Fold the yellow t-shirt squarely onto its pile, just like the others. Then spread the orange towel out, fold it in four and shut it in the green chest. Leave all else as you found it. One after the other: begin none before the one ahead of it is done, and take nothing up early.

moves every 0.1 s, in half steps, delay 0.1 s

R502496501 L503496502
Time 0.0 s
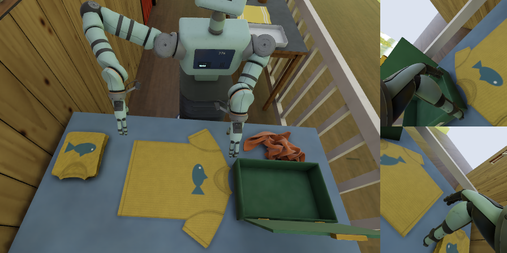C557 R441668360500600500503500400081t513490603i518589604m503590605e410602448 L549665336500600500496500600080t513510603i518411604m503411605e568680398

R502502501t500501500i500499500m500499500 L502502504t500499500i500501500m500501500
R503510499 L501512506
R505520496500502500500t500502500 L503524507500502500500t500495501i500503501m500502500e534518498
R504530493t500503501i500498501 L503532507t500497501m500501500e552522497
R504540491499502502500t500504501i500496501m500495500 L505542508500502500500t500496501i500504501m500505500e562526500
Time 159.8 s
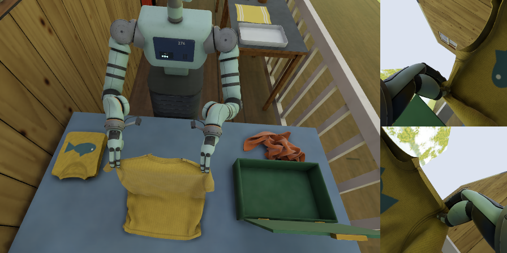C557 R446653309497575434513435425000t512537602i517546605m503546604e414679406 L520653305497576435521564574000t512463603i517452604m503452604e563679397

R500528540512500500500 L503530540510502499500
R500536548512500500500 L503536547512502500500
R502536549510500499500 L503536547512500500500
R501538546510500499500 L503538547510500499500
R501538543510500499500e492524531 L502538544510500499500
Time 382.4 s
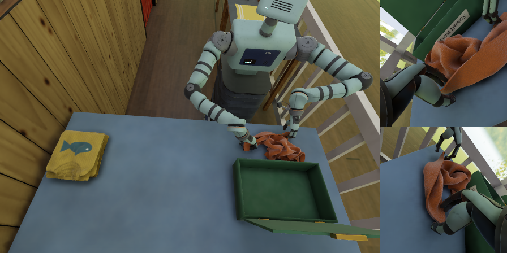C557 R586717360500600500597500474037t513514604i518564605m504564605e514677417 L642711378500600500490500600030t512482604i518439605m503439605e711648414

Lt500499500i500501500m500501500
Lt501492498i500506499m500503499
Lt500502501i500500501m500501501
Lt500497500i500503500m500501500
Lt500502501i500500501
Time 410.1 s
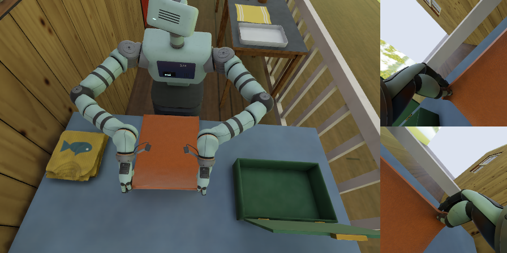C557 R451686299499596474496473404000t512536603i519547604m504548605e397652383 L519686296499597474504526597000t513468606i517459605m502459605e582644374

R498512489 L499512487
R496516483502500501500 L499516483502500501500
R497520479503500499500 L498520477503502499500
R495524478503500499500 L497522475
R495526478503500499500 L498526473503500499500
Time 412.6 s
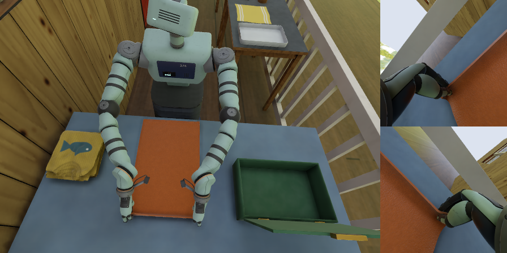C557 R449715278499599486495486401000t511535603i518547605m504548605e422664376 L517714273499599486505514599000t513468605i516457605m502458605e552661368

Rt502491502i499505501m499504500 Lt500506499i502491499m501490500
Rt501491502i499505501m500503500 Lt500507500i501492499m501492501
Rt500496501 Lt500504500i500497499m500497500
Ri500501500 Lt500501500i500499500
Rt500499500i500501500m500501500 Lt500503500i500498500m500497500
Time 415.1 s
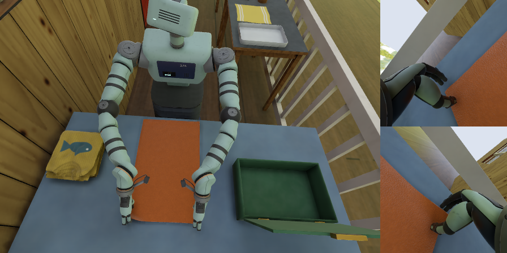C557 R449714279499599486495486401040t513513604i517566606m503565605e421664376 L517715273499599486505514599039t512486604i518435605m503435605e553661368

hold
R500486504 L501488506
R500476504499500497500t500498500i500501500m500501500 L501478506t500502500i500498500m500499500
R498464506 L500464507
R497454508500500500500i500502500m500502500 L499454509m500498500
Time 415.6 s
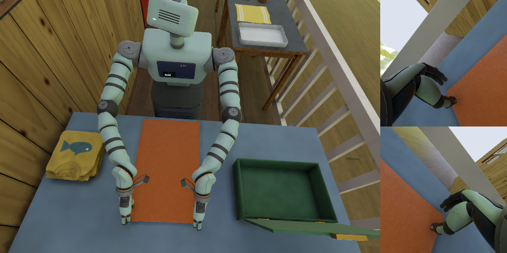C557 R449713278499599486495486401040t513513604i517566606m503566605e420663376 L517713273499599486505514599039t512486604i518435605m503435605e553660368

R499448516 L499446516
R498444525502500501500i500500499m501500500e476472501 L500444526503500499500m500500501e524468499
R498450537504500500500i500499500m500499500e466472504 L500452540504500500500e535468501
R497462548506500499500t500501500m500499500 L500460552507500500500t500499500m500500501
R499472554506500499500 L501470558507500500500i500501500m500501499
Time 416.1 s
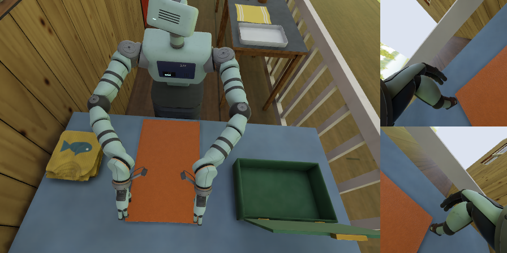C557 R449700283499599487495487401043t513512604i517567605m504567605e412657377 L517700278499599487505513599042t512488604i518433605m503433606e562652368

R498476556507500500500 L502476560507500500500i500500501
R499482557507500500500t500505500i500497500m500498500 L500484562507500500500t501495500i500503500m500503499
R502490560507500500500t500501500i500499500m500499500 L499490564t500499500i500501500m500501500
R500496562506500499500m500499500 L501494565506500499500t500495500i500504500m500502500
R500498562506500499500t500499500 L501496565507500500500t500500501i500501500m500499500
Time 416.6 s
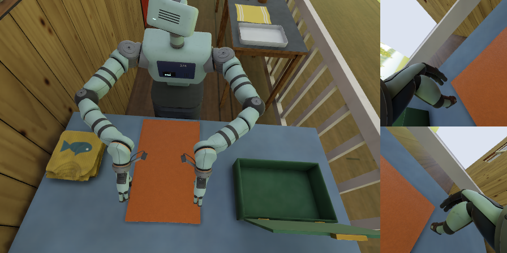C557 R448695298500600492495492400038t513515604i517565606m503565605e400654382 L517695295500600492505508600037t513485604i518435605m503435605e575648371

R500498562506500499500 L501498565t500501500i500499500m500500501e528486511
R499498564506500499500i500499500 L501498565504500500500i500499500
R501498565506500499500 L501498565506500499500
R502498563504500500500e474486519 L501498565506502499500
R502498563504498500500 L501498565504500500500m500500499
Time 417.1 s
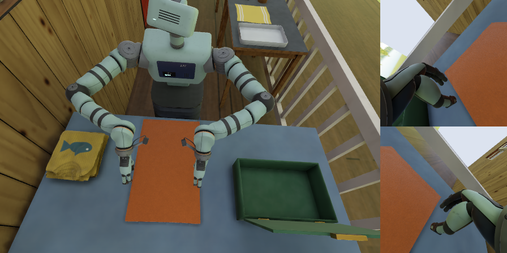C557 R448695315501600496494496400039t513514604i517565606m503565605e390652388 L517695312500600496505504600038t513486604i518435605m503435606e584644375

R502498563504500500500t500501500m500499500 L502498563504500500500m500501499
R501500565504500500500 L502498563
R501498565 L502498563504500500500
R504498564503500499500 L502498563
R505498563 L500498562503500499500
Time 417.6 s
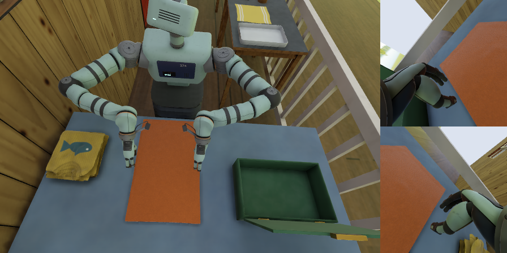C557 R448695332500600498495498400038t513514604i517564606m503564605e383649393 L518695329500600499505502600037t513486604i518435605m503436605e590641378

R502498556503500499500 L500498555
R500498548 L501498546
R502498537 L502496534
R503496525 L502496523
R501496513 L501498513
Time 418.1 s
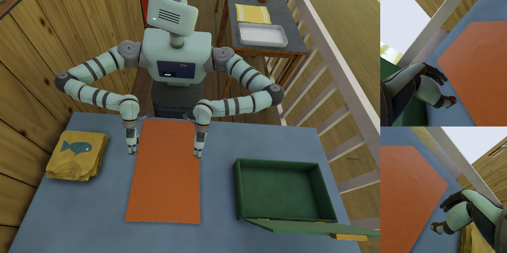C557 R449695346501600499495499400037t513514604i517564606m503564605e380647397 L518695343500600499505501600037t513486604i518435605m503436605e593639380

hold
hold
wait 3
L499498502
R502498501 L498498499
hold
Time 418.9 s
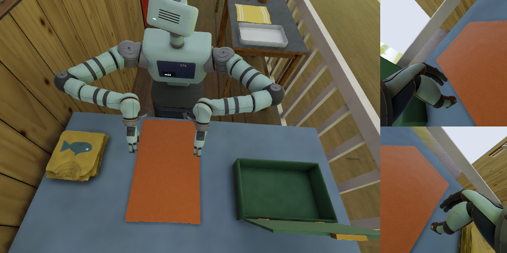C557 R449695347501600499495499400037t513514604i517564606m503564605e379646397 L518695344500600500505500600037t513486604i518435605m503436605e593639380

hold
hold
B497500500
B487499500
R500496504500500500500 B473499500
B460499500
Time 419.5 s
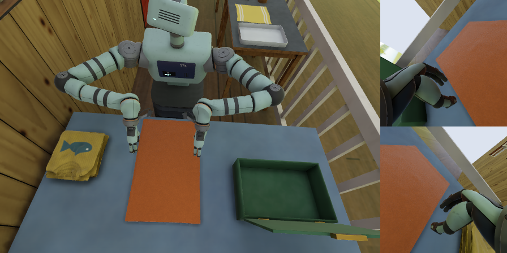C557 R449696348501600500495500400037t513514604i517564606m503564605e379647399 L518696345500600500505500600037t513486604i518435605m503436605e592639383

B450498499
B443497499
B441497500
B442498500
B448498499
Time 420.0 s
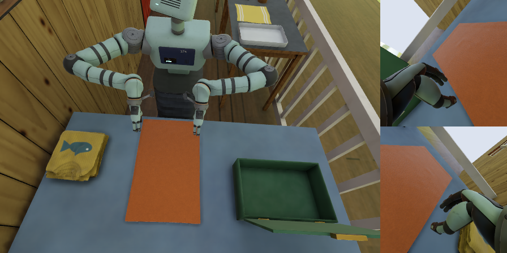C557 R449695378501600499495499400037t513514604i517564606m503564605e379646427 L518695374500600499505501600037t513486604i518435605m503436605e593639410

B456498499
B468499500
B481499500
R502500494
hold
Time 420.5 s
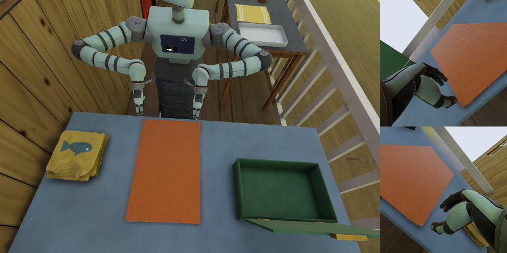C557 R449695399501600499495499400037t513514604i517564606m503564605e380647448 L518694395500600499506501600037t513486604i518435605m503436605e593639431

hold
hold
hold
hold
hold
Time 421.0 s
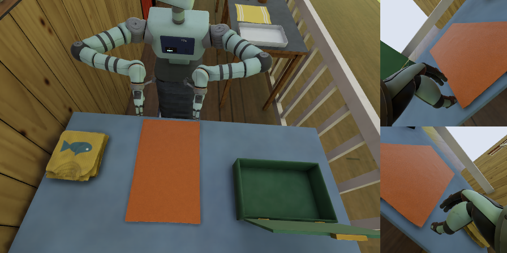C557 R449695398501600500495500400037t513514604i517564606m503564605e380647448 L518695394500600500506500600037t513486604i518435605m503436605e593639431

hold
hold
hold
R502504504 L502504504
R504512505 L502512504
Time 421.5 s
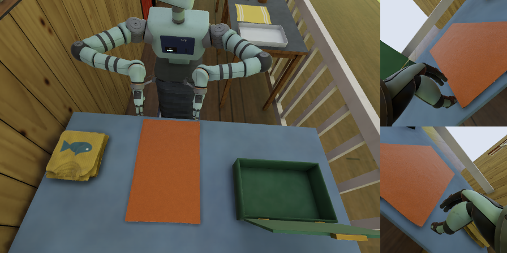C557 R449695398501600500495500400037t513514604i517564606m503564605e380647448 L518695394500600500506500600037t513486604i518435605m503436605e593639431

R505522503 L502522504
R506530502 L503530502
R508538503 L505538503
R509542504 L507542504
R509544504 L506544506
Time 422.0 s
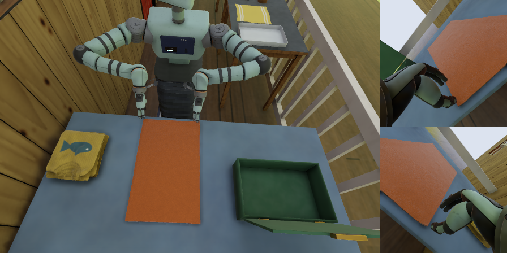C557 R451703399500600500495500400037t513514604i517564606m503564605e381652447 L519703395500600500506500600037t513486604i518435605m503436605e593644431

R509544504 L506544506
R508540503 L505540503
R508534503 L505534503
R505524503 L502524504
R503514502 L502516504
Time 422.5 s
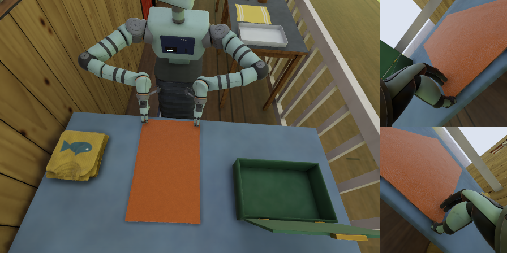C557 R453715399501600500495500400037t513514604i517564606m503564605e383660446 L520715395500600500506500600037t513486604i518435605m503436605e593652431

R501506503
R501500503
hold
hold
R501498503 L501498503
R501500503
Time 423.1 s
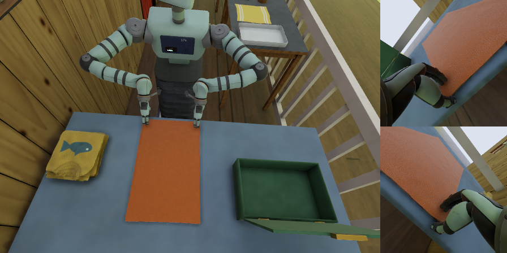C557 R453717399501600500495500400037t513514604i517564606m503564605e384662446 L520717396500600500506500600037t513486604i518435605m503436605e594653431

R501500503 L499500502
R501502503
hold
R502502501 L501498503
R502502501502500501500
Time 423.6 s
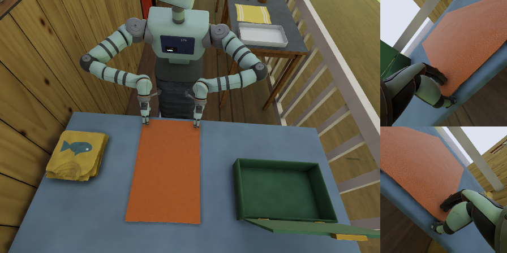C557 R453718399501600499495499400037t513514604i517564606m503564605e384662446 L520718396500600500506500600037t513486604i518435605m503436605e593654431

hold
Rt500502500i500498500 L500500500t500498500i500502500
R501502503t500509499i500493499m500497500 Lt501491499i500506499m500503500
Rt500503500i500497500m500499500 Lt500497500i500502500m500501500
Rt501510498i500492498m500496499 L501500503t501490499i500507499m500504500
